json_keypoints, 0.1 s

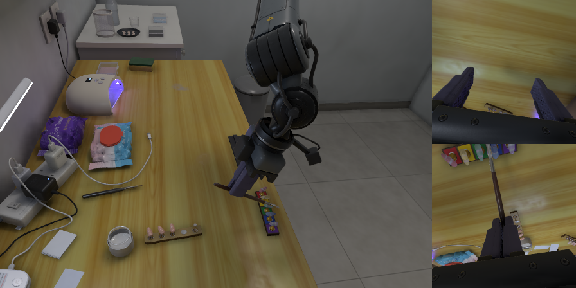R 378 -174 110, 34 -2 -94, 5 100 0, 7. L 434 167 116, 12 0 -99, 0 100 0, 94. Base. Camera 512 207 540, -16 -76 -63, -99 16 7
{"right": {"points": [337.6, -172.1, 223.4, 377.5, -188.0, 110.5, 378.7, -160.6, 110.4]}, "left": {"points": [419.9, 166.6, 234.9, 434.2, 224.0, 115.9, 434.2, 110.0, 115.6]}, "base": [0.0, 0.0, 0.000]}

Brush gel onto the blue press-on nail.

{"right": {"points": [350.9, -166.4, 221.1, 394.0, -182.5, 109.4, 395.2, -154.4, 109.4]}, "left": {"points": [419.9, 167.0, 235.0, 434.2, 224.3, 115.9, 434.1, 110.3, 115.7]}, "base": [0.0, 0.1, 0.000]}
